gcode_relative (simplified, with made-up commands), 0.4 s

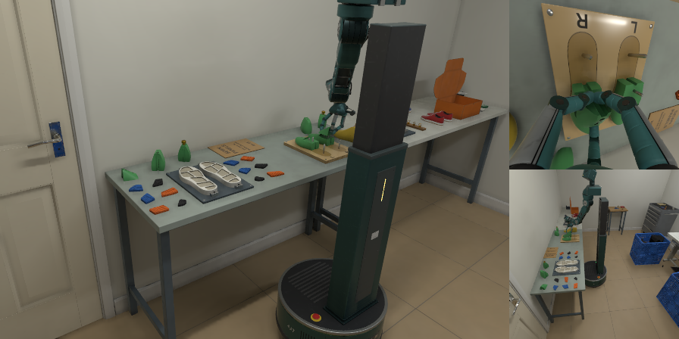R 365 -285 94, -5 34 -94, 48 83 27, 37, tips 0 -7 152, 5 3 151, -59 34 152. Base. Camera -966 1275 776, 71 -56 -42, -61 -79 3

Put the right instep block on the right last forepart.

G91 G1 X0.0 Y-0.4 Z-9.5 A0.0 B0.0 C0.0 S22.8
